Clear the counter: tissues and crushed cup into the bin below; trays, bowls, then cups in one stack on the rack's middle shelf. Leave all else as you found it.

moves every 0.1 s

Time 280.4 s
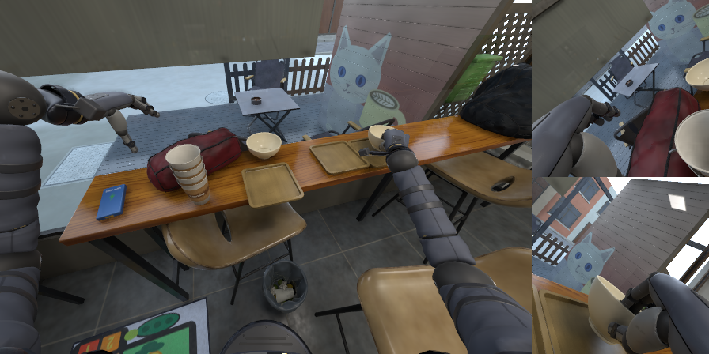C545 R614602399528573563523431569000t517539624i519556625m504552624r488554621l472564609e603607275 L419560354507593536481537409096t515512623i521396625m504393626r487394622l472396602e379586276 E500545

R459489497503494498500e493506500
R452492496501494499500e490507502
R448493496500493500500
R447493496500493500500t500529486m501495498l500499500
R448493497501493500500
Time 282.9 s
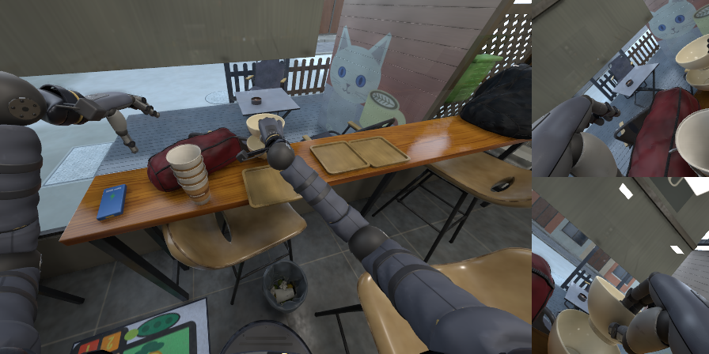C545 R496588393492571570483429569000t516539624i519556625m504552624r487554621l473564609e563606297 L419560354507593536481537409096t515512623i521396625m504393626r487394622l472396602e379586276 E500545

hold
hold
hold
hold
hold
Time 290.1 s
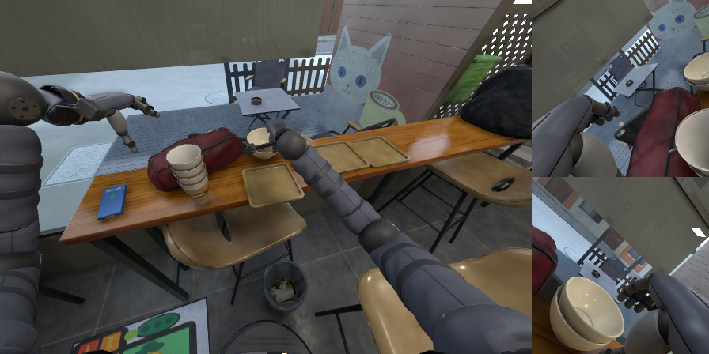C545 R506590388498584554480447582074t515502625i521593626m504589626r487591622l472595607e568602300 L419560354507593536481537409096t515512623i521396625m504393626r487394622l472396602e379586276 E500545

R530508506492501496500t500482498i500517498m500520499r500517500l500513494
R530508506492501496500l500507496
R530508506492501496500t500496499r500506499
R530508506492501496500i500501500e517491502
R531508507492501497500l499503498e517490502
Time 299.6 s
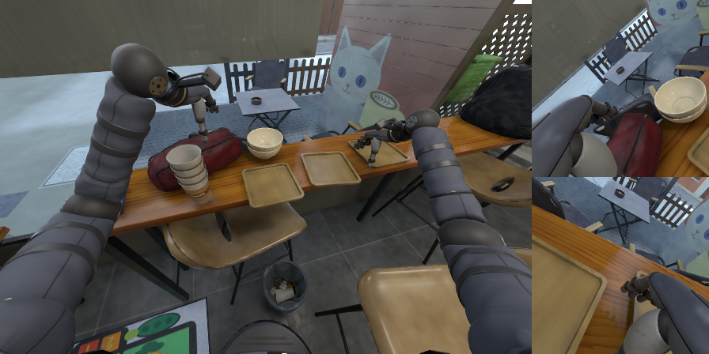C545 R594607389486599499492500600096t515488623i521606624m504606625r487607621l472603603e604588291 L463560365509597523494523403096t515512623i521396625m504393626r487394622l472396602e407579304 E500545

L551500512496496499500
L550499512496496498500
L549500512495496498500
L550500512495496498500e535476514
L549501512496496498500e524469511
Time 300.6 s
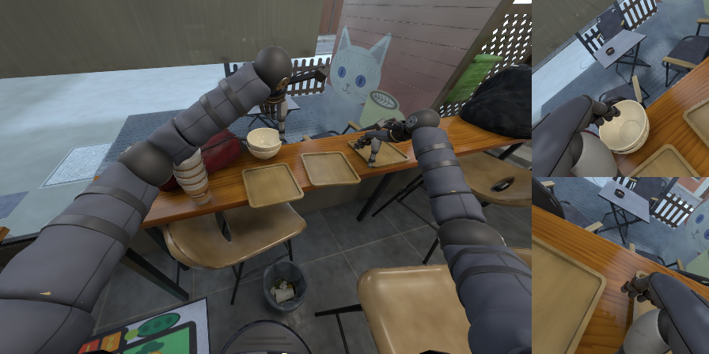C545 R594608389486599499492500600096t515488623i521606624m504606625r487607621l472603603e604588291 L511570376511599509509508401096t515512623i521396625m504393626r487394622l472396602e439558317 E500545

L527543506497498499500e522516499
L526544506497498499500
L526543506498498499500e521511498
L526544506498498499500e518503498
L526543506498498498500e518495499
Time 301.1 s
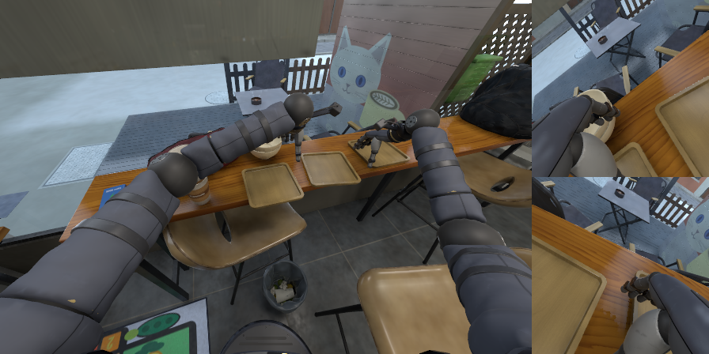C545 R594607389486599499492500600096t515488623i521606624m504606625r487607621l472603603e604588291 L526594380512599504513502401096t515512623i521396625m504393626r487394622l472396602e451564316 E500545

L526543506498498498500e521493498
L523540506498498499500e525494497
L514524504e516496497
L505508501
hold
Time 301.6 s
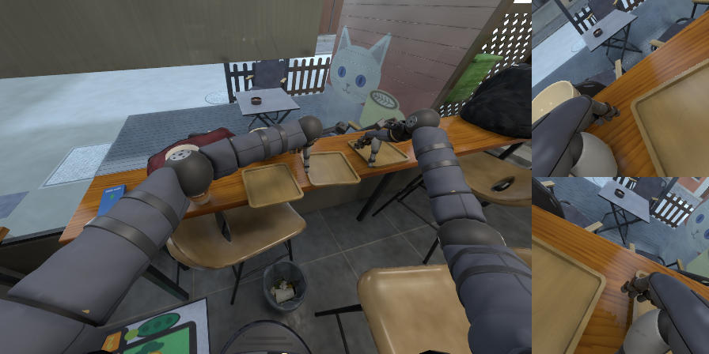C545 R594607389486599499492500600096t515488623i521606624m504606625r487607621l472603603e604588291 L534607382513599502515500401096t515512623i521396625m504393626r487394622l472396602e460562315 E500545

hold
hold
hold
hold
hold
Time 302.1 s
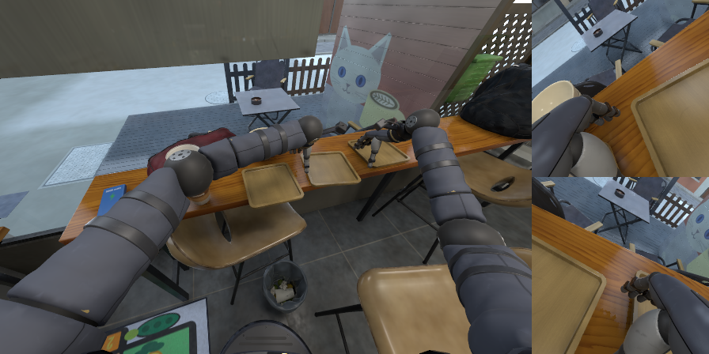C545 R594607389486599499492500600096t515488623i521606624m504606625r487607621l472603603e604588291 L534607381514599502515500401096t515512623i521396625m504393626r487394622l472396602e460562315 E500545

hold
L499500500
hold
hold
hold
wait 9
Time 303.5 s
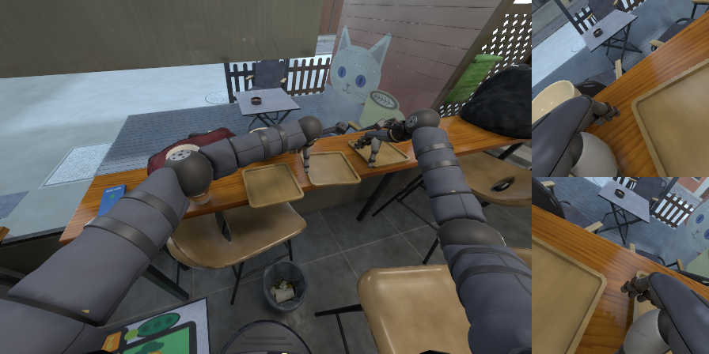C545 R594607389486599499492500600096t515488623i521606624m504606625r487607621l472603603e604588291 L534607382514599502515500401096t515512623i521396625m504393626r487394622l472396602e460562315 E500545

R496511499 L500512500
R493521498 L501523501
R494527498 L502527501
R497525499 L503523501500501500500
R496516499 L505515501
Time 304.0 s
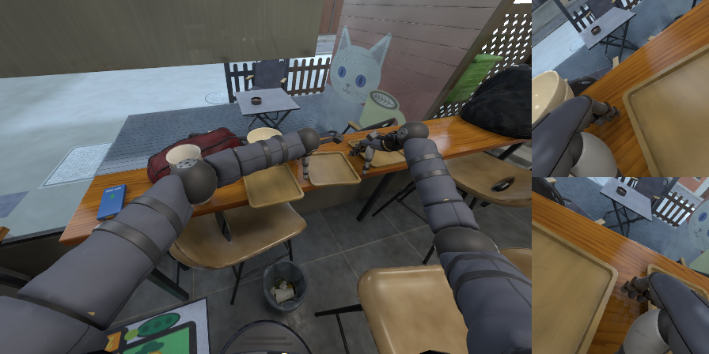C545 R592617388486599499492500600096t515488623i521606624m504606625r487607621l472603603e603593288 L534617382514599502514500401096t515512623i521396625m504393626r487394622l472396602e462567314 E500545

R492505499 L507506500
R490500499 L509501500
R490500499 L510500500
R494501499
R496501500500500500500 L504500500i502498499m501502499
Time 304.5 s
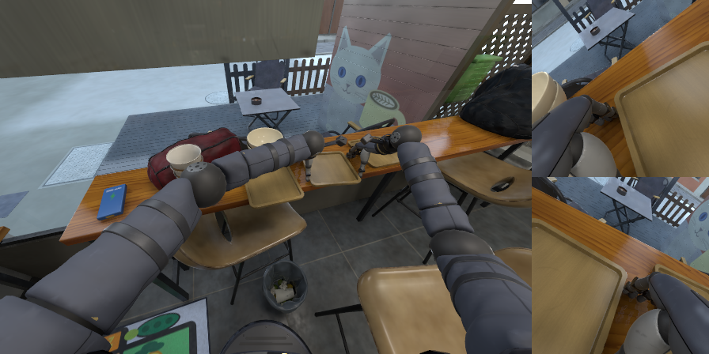C545 R588619388486599499493500600096t513488623i519606624m504606625r487607621l472603603e602595288 L538619383513599502515500401096t512512623i519396625m503393625r487394622l472396602e466568313 E500545

Lt504500500i503497499
Ri503499500 Lm501501500
Rt503500500i504499500 L503500499t505500501i504496499
Rt504500500
Ri505497501 Lt506500500i504497499m500499500
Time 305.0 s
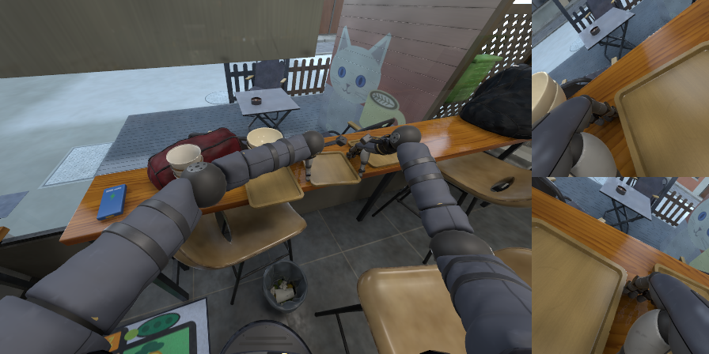C545 R588619388487599499493500600096t513488623i519606623m504606625r487607621l472603603e602595288 L538619383513599502515500401096t512512623i520395624m504394625r487394622l472396602e466568313 E500545

R496500500t504499500i505496502 Lt506500500i504497499
R495500500t504499500i505495502 L504500500t507500500i505497499
R494500500t505500500i505494502 L506500500
hold
Ri506494502 Lt508500500
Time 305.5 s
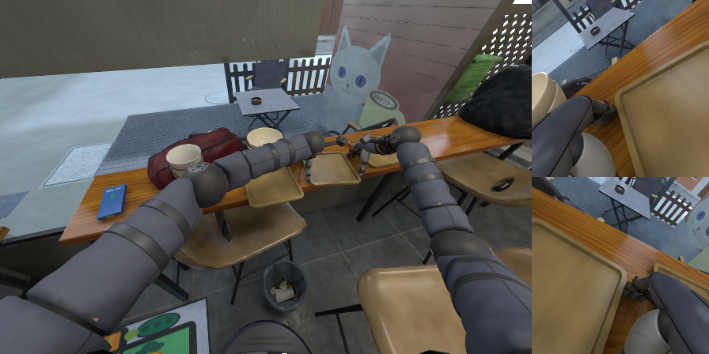C545 R588619388487599499494500600096t514487622i519604624m504606625r487607621l472603603e602595288 L538619383513599502515500401096t512512622i520394624m504394625r487394622l472396602e467568313 E500545

Ri506493502 Lt509499500m500499501
Rt505501500i506491502 Lt510498501
Rt506502500i506490503 Lt511498501
R493500500i507490503 Li505498499m500498500
Rt506502501i507490503 Lt512498500
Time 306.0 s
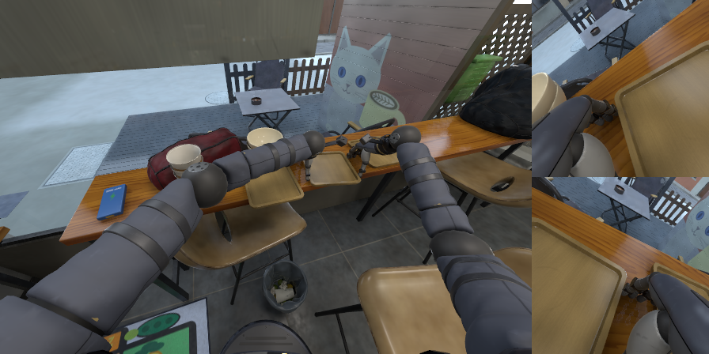C545 R589619388487599500495500600096t515488622i520601625m504606625r487607621l472603603e602595288 L538619383512599502515501401096t512511623i520394624m504394626r487394622l472396602e467568313 E500545

R493499500t504504501i506490502 L505498499t513498500
R492491500t505504501i506490502 L505490499t511498501i506498500
R491482499t507503501 L505481500t507498501i505500500
R488477497t508501500i506491502 L502477497t510498501i505499500m500501500
R483480494t506501500 L498478493t505497500i505499499e490487505
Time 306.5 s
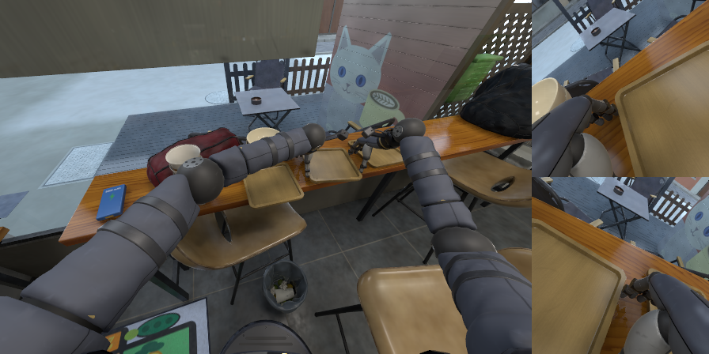C545 R587612387487599499495500600096t517490623i520597626m504606625r487607621l472603603e602593289 L536613382513599502515500401096t511511622i521394624m504393625r487394622l472396602e465565313 E500545

R474485492500496501500i507492502e500498501 L490483489500499498500t509498501i505500500
R466491490500495501500 L481489485500498499500t504497500i505501500
R458496488500495501500t504501500i507495501 L474494482500498499500t510498501i505504502
R454498486500494501500t503501500i507497500 L469496480500498499500i505506502
R452499484500494501500i507499500 L467497479500499499500
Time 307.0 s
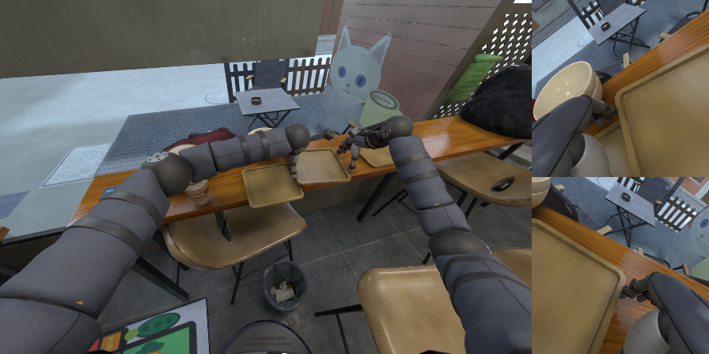C545 R572609381487599499490500600094t517491623i521595627m504606625r487607621l472603603e601595288 L521609375513599503520500402096t508510622i521396625m504393625r487394622l472396602e447564316 E500545

R452499484499494501500t502500500i507499500 L468497478500499499500t511498501i505506502
R451499485500494501500 L468498479499499499500i505506502e463501498
R451500485500494501500t503500500 L467498480499498499500e463499496
R450500486500494501500 L467498482i505506501e463499494
R450499487500494502500 L466498482500499499500i506505501
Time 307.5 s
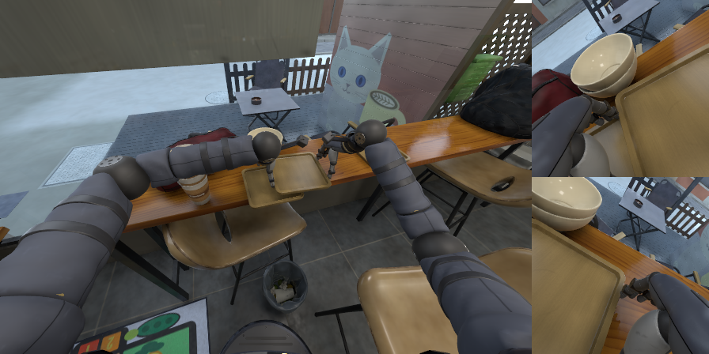C545 R551609375488599498485500599094t515492622i520596626m504606625r487607621l472603603e595599290 L500609365513599504525501403096t510511622i520400625m504393625r487394622l472396602e425565315 E500545

R450499487500494502500 L466497483499499499500i506505501
R450499487500494501500 L467497483499499499500
R450499488500494501500 L467497484500499499500i506505502
R452499488500494501500 L469498485500499499500i507506502e469498486
R466499491 L483498490i507507502
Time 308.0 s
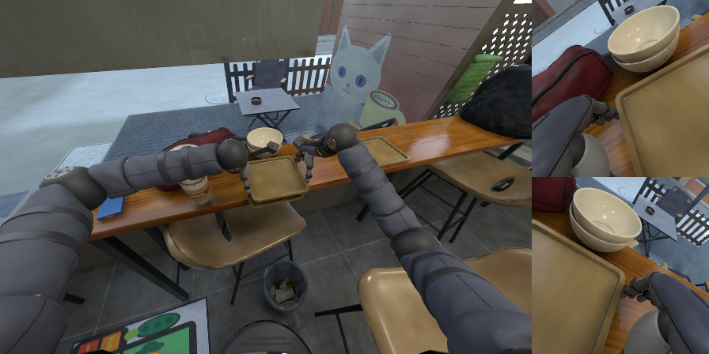C545 R530609370488599497480501598094t514492622i520596626m504606625r487607621l472603603e586602294 L480610357513599504531500405096t510511622i520401626m504393625r487394622l472396602e406566307 E500545

Rt505500500 L498497496
hold
hold
L508498499500502499500i508505501
hold
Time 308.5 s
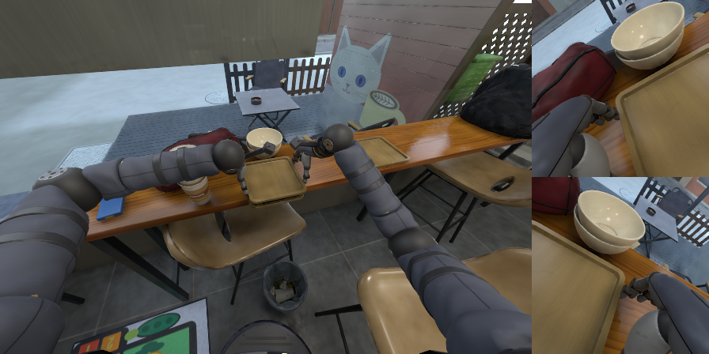C545 R529609370488599497480501598094t513492622i520596626m504606625r487607621l472603603e584602294 L480610357512599504532500405096t511511622i520402626m504393625r487394622l472396602e404566306 E500545

Ri508498501 L506497499
hold
Li508506502
hold
Ri508499500 Li508505501
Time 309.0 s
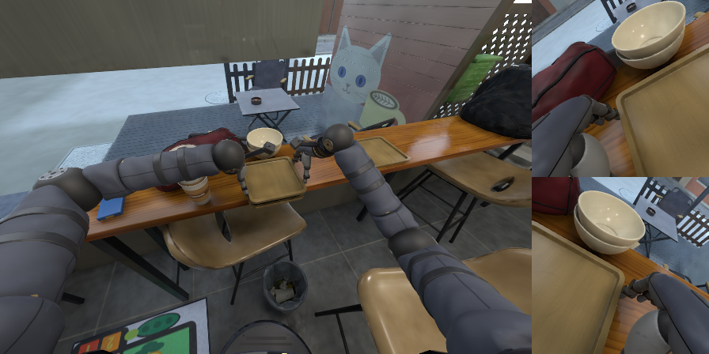C545 R529609370488599497480501598094t513492622i521596627m504606625r487607621l472603603e585602294 L479610357512599504532500405096t511511622i520402627m504393625r487394622l472396602e404566306 E500545

Ri508500500 Lt503497501i508504501
Lt507498501i509502500
Li509502500
Li509502500
Ri508500500 Li508503501
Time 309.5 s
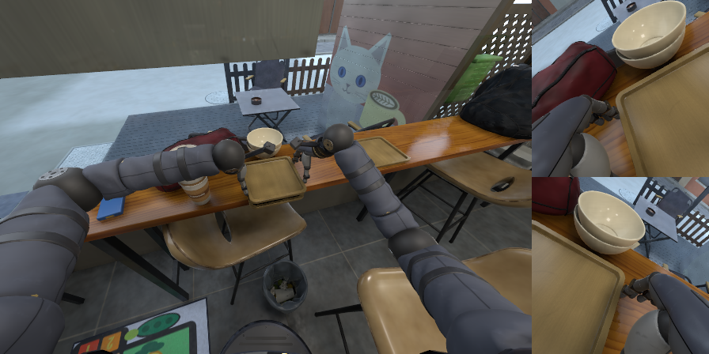C545 R529609370488599497480500598094t513492622i521596627m504606625r487607621l472603603e585602294 L480610357512599504532500405096t511509623i521401626m504393625r487394622l472396602e404566307 E500545

Li508505502
Ri508501499 Li508505501
Ri508501500 Li508504500
Ri507499500 Li508502500
Rt505499501i507499501 Lt502500501i509497499
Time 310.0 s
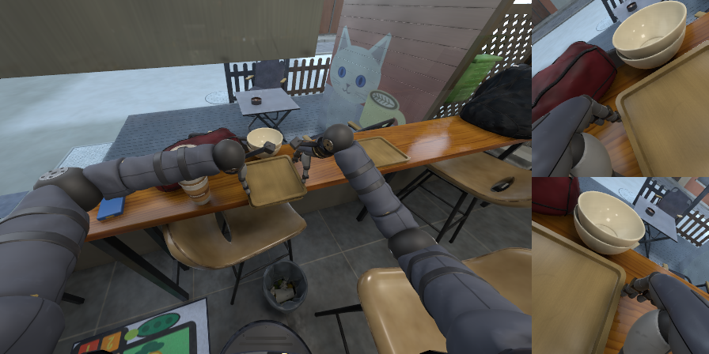C545 R529609370488599497480500598096t518492622i520599626m504606625r487607621l472603603e585602294 L480610357513599504532499405094t518509623i520406627m504393625r487394622l472396602e404566307 E500545

R490503499499496501500t498497501i508498501 L506501501500503499500t498502500i509493498
R488508502498495501500t497497501 L504505504499502499500t499503500i510491497
R488510503t498498500i509498500 L503507504i510491497
R490509501t499499500i509499500 L505507502t499502500i510491497
R491505498 L506504500500504499500i510492497
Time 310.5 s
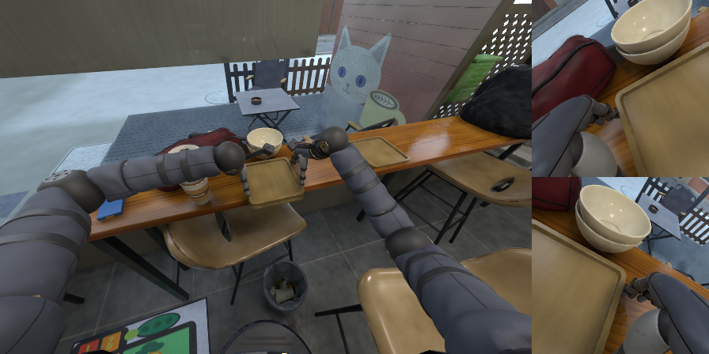C545 R528613371488599495480502598096t516488623i520599626m504606625r487607621l472603603e583603294 L479613358513599502534498406096t515513623i521398625m504393625r487394622l472396602e404567306 E500545

R492502496i509498501 Li510492497
Rt499500500
Ri509497500 Li511493497
hold
Ri510498500 Lt501499500
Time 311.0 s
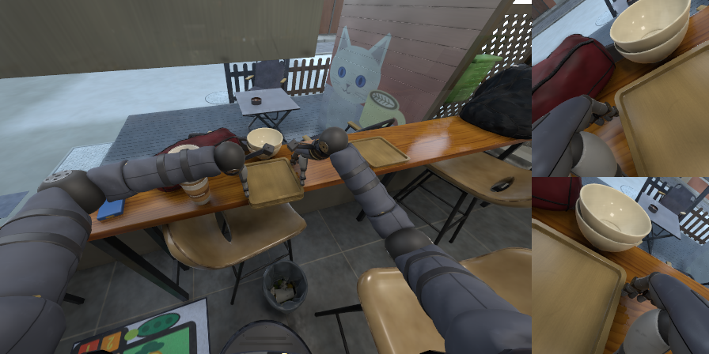C545 R528613371488599495480502598096t515487623i520600625m504606625r487607621l472603603e583603294 L479613358513599501534497406096t514513623i521396625m504393625r487394622l472396602e404568307 E500545

R496499499i510497501 L502499499i511493497
R503497501i509496501 L496498498t502499501
R505491501t500501500i508495501 L494492498
R502483500500496501500i506495501 L495484498
R501478500i505496501 L497477498
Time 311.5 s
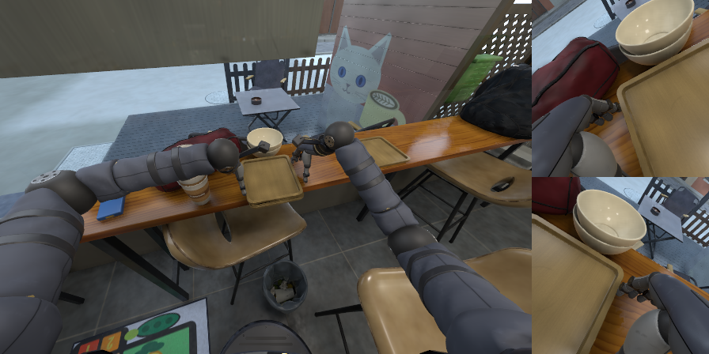C545 R530609372487599494477503597096t515488623i527595626m504606625r487607621l472603603e585601295 L476609357513599502532497405096t516511623i529392623m504393625r487394622l472396602e402566305 E500545

R501478500i504497501 L498475499t499501500i503498499e498486501
R501484500i501497501 L499481500i501498499e499489501
Ri499498501 L500491500i499499500e498493500
Ri498500500 L500497499i498499500e500498500
Ri498502499 Li498500500
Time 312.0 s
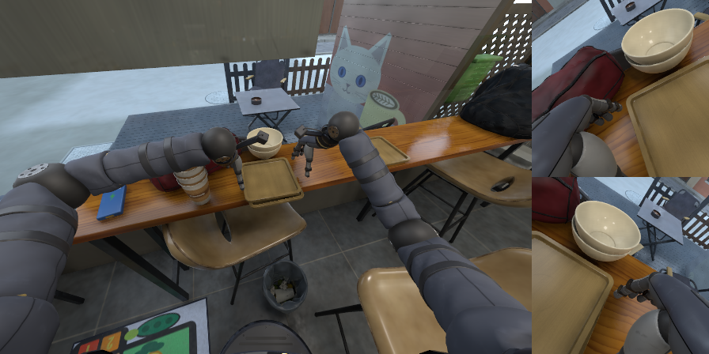C545 R530603372486599494476502597096t515488623i527591628m504606625r487607621l472603603e584598297 L476603357513599502531498405096t515512623i528391623m504393625r487394622l472396602e401562305 E500545

Ri495511497 Li494502501
Ri495513497 Li494502501
Ri496509498
Ri498505499
R501499500
